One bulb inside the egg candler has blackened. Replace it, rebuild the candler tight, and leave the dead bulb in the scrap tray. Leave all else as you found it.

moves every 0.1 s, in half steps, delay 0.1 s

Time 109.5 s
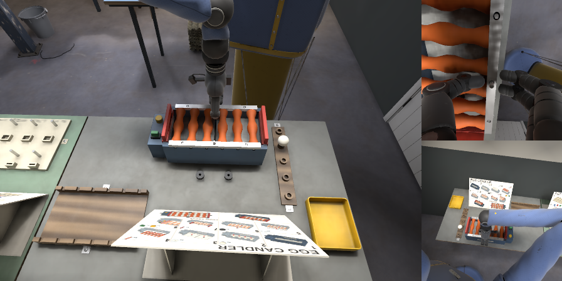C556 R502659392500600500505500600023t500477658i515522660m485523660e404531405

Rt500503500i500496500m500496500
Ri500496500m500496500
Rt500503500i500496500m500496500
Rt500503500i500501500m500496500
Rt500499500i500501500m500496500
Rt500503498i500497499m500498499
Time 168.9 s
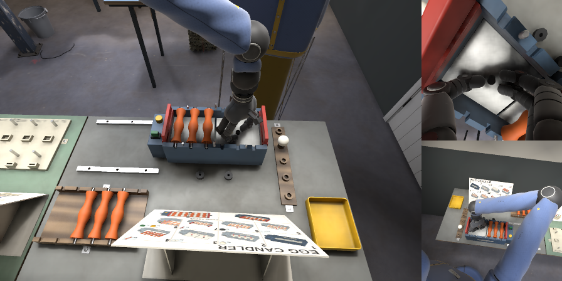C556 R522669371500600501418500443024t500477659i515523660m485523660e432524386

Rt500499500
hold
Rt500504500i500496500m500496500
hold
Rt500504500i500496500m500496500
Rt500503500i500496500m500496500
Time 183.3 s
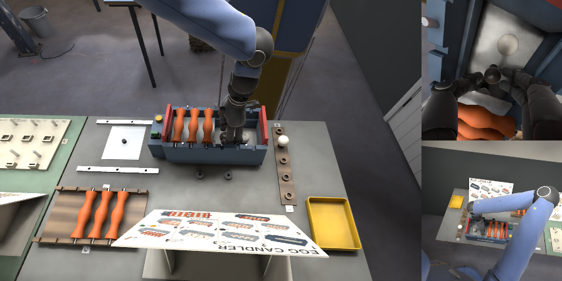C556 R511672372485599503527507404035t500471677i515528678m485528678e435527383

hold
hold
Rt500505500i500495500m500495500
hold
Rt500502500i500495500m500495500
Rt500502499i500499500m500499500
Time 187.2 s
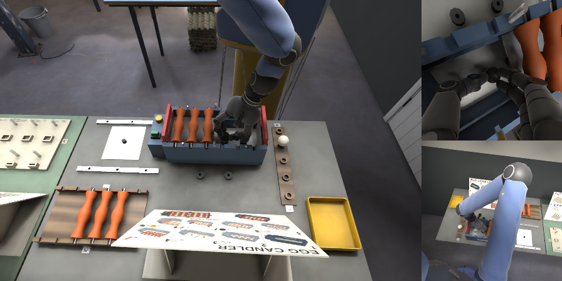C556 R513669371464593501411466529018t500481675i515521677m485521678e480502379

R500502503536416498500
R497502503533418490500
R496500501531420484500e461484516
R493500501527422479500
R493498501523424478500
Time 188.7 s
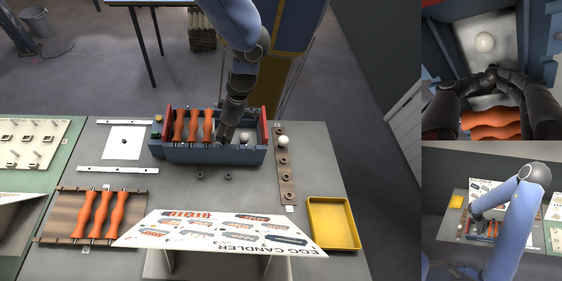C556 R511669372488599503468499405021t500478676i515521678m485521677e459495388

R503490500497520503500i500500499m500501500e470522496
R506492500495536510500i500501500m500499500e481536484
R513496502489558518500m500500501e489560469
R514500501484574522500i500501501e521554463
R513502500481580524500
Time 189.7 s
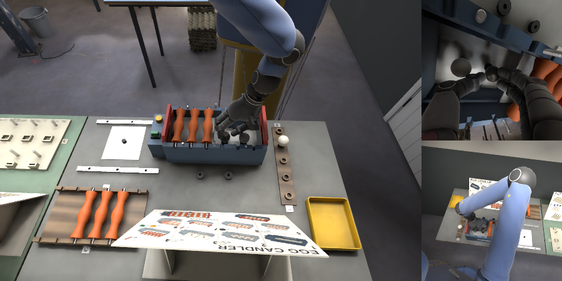C556 R514668372465594502406465503023t500477676i515522678m485522678e468510377

R498496501466586495500e456516504
R496496501466592485500
R493496501468596478500e393522526
R490496501472600474500
R490494501478600474500e379532541
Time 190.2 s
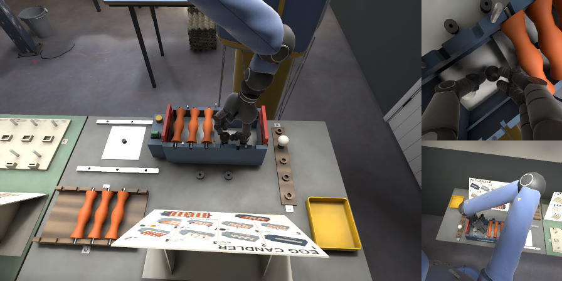C556 R512667371480598499445490583023t500477676i515522678m485522678e446516382

R493496504482600479500e399532537
R496498501486600483500e427528529
R501498502488598492500
R503498500492592499500
R506498500491588505500
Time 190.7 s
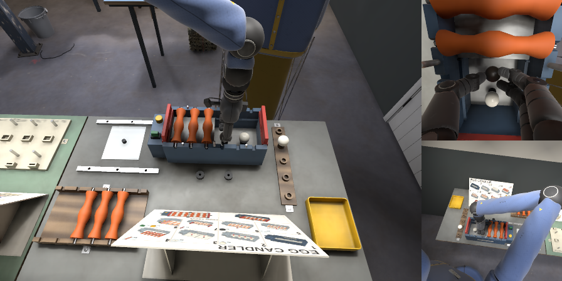C556 R511667371490600498534505594023t500477676i515522678m485522678e431522387

R506498500489584512500e539504477
R507498502489582515500
R510498502487582516500
R508500501486584517500e558506469
R507500502482586516500
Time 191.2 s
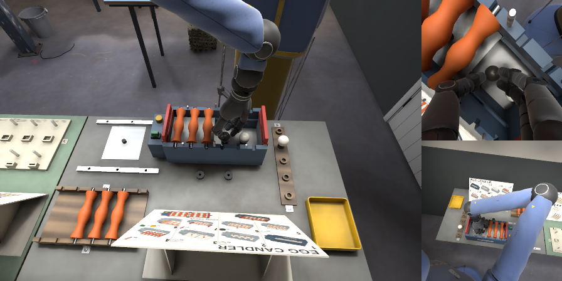C556 R512667371477597500589522539023t500477676i515522678m485522678e444523380

R505498503478588511500
R503498503477592504500e500518494
R500498500478594496500
R496500501478596490500e462496520
R494502502480598486500e448488529
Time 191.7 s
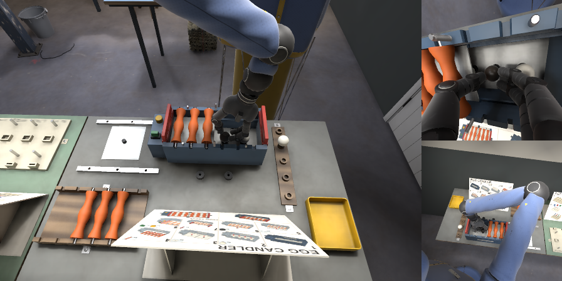C556 R512668372477597503584522451023t500477676i515522678m485522678e443525380

R497502503483600483500e424512534
R497504503486602483500
R496504501490582488500
R498502501495542494500e463516516
hold
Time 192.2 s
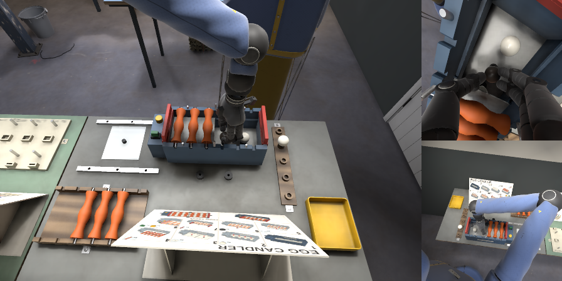C556 R510669372490599504529506404023t500477676i515522678m485522678e427530387

Rm500501500
hold
hold
hold
R501500502
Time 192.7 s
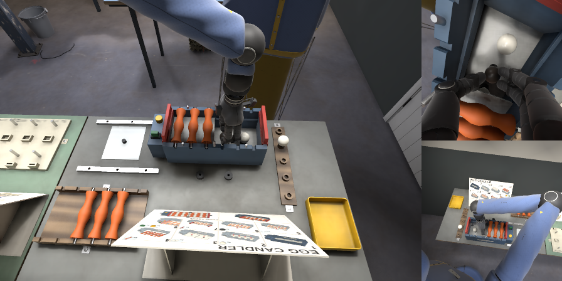C556 R511669372491600503528506404023t500476676i515522678m485522678e427530387

hold
hold
R501498502500496500500m500496500
R501498502501486502500t500503499i500497499m500496499
R503500500505454506500t500505499i500496499
R506500500510420512500i500495499m500497499e560476475
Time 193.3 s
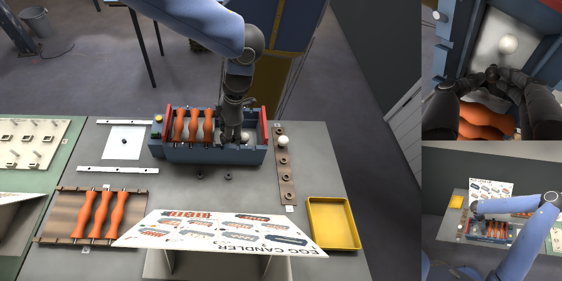C556 R510669372490599503537507407022t500477676i515522678m485521678e429529386

R508498501514404517500t500504499
R510500502517400520500
R507500502520402517500e579476472
R504500502523404512500
R501500502524406503500e530482495
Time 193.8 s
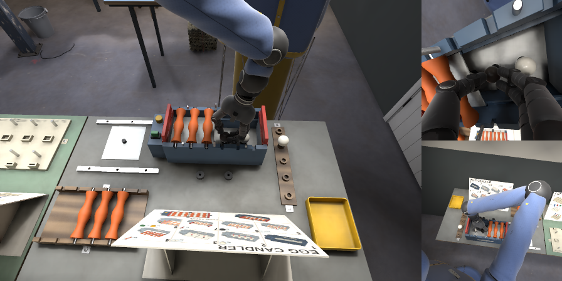C556 R512669372474596502593526474019t500479676i515521678m485520678e449521378

R498500501521410497500i500497499m500497499
R497500500519414491500
R497498500518418487500e460492521
R494498500515418487500
R496500498511418485500
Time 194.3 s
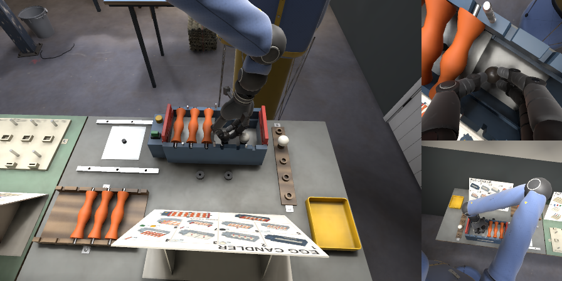C556 R511669372481598499576516563018t500481675i515521678m485521678e444517383

R497500500511418485500m500495498e441498530
R497500500511416488500
R500500500509414492500
R503500500510410499500e497492505
R506502500511404506500
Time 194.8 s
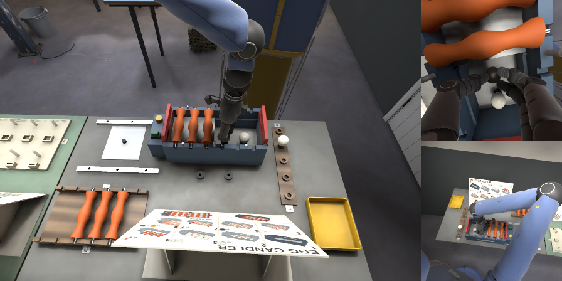C556 R511668371491600498515504599017t500482675i515520678m485521678e436515388

R510502499513402515500e563478478
R511504501517402522500e596474467
R514504501522402526500e610476465
R513506502528404526500e617482467
R511508504531406524500e608488472
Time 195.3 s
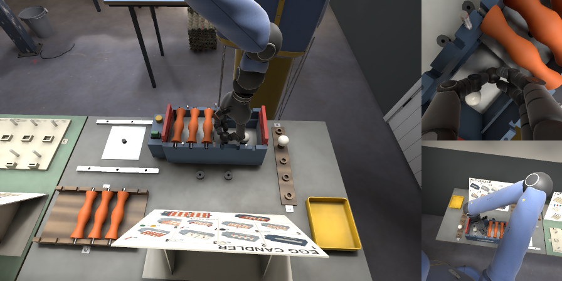C556 R512668371475597499430483570014t500484674i515519677m485521678e461507381

R508508503534406518500e594492480
R504506505536408511500e559492489
R501506504535412501500
R497506503527434498500m500498500e507494502
R498506501514470498500
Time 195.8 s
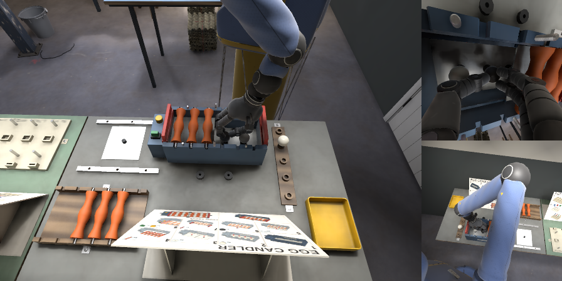C556 R513668372465594502408466481014t500483674i515520677m485519677e475503379

hold
hold
R501502502497504500500t500499501i500499500m500499500
R503500500496506501500t500499500
R504496502494514502500i500501500m500501500
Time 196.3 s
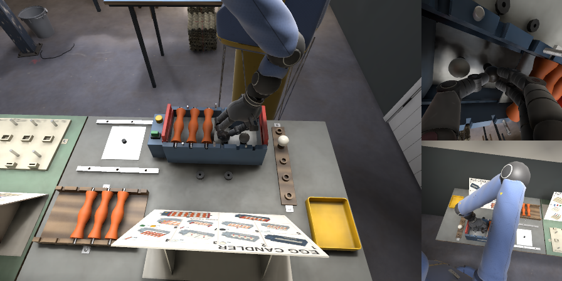C556 R513668372465594502408467479014t500483674i515520678m485519677e476503379

R506494500489526502500
R504496499477552501500
R503496500470576499500t500499501m500501500e476514497
R500496503467588492500t500497501i500501500m500502500
R496496501466592485500t500496502
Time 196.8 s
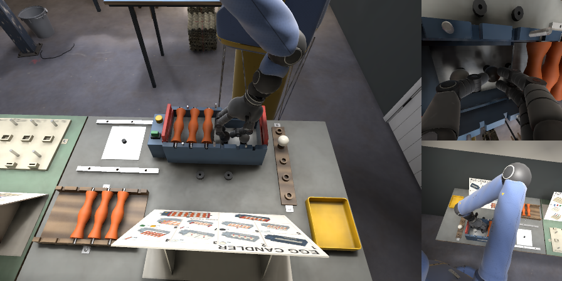C556 R513667371468595501413470538017t500481675i515521678m485520677e470505379

R491496502469592479500t500496502e394522521
R491496502473594475500e383522530
R493494501476596476500e386528533
R493496501482596479500t500499500
R496498501486596483500m500500501e419532525
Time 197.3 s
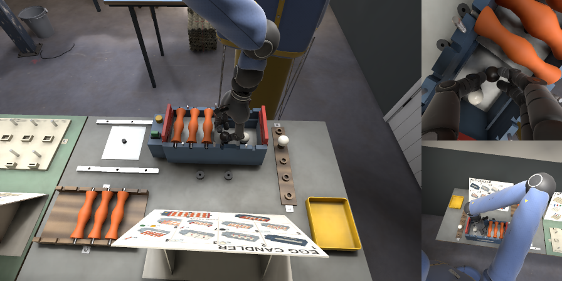C556 R511667371487599498476499597022t500477677i515521678m485522677e441512387

R498498501488596489500
R501498502490592498500e480518501
R504498502493588504500
R508498501492584509500e519524479
R507500502489582515500
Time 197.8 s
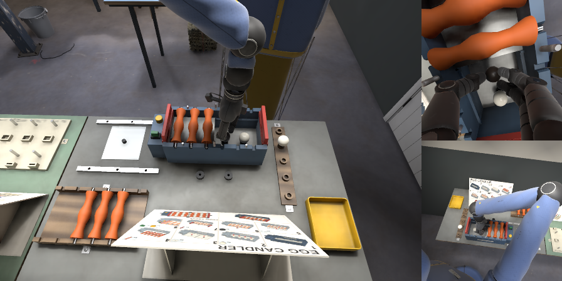C556 R511667371488599498552508585023t500477676i515521678m485522678e437517386

R507500502487582516500
R508498501485582516500
R508498501483582517500
R507500502482586513500e535512480
R505500503478588506500
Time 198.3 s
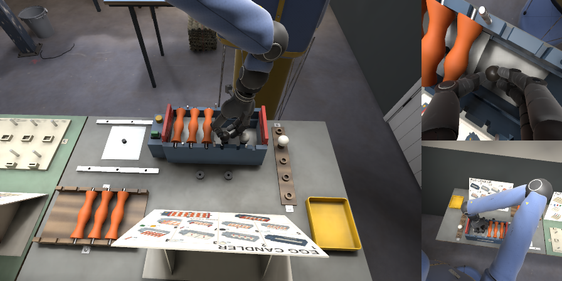C556 R512667372474596500594526521023t500477676i515521678m485522678e449521379

R501498502476592500500
R498498501478594493500e459518511
R494500502480596489500e446504523
R494502502481596484500
R496504501483596483500e415532534
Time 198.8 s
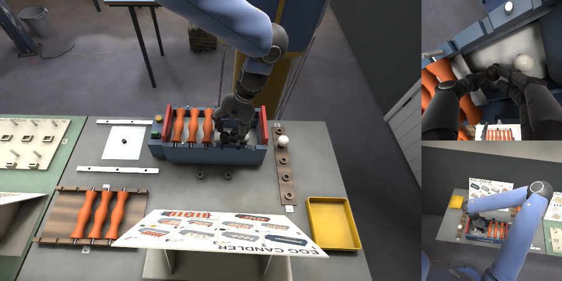C556 R511667372480598503573517434023t500477676i515521678m485522678e437525383

R497506503487594485500
R500502503494564490500
R501500502
R503500500500504500500i500501500
Ri500501501
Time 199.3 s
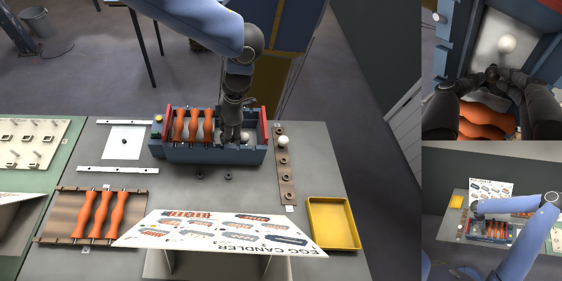C556 R511669372491600504527506404023t500476677i515522678m485522678e427530387

hold
Ri500498500m500497499
R501498502500496500500t500503499
R503498503500490500500t500505499i500496499m500495499
R504500502502462506500m500496499e526486488
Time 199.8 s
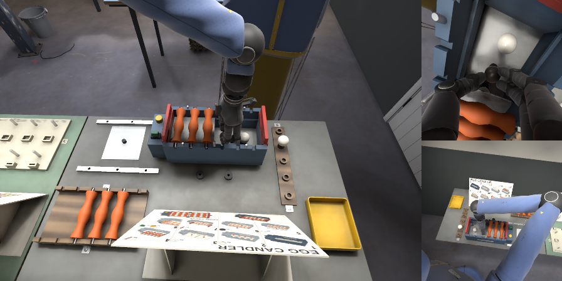C556 R510669372491600504530506405022t500477676i515522678m485520678e427530387

R506500500509424513500i500495499
R508500501514404517500e578470467
R508500501519402518500
R507500502522402516500i500497499e577476473
R504500502523402512500
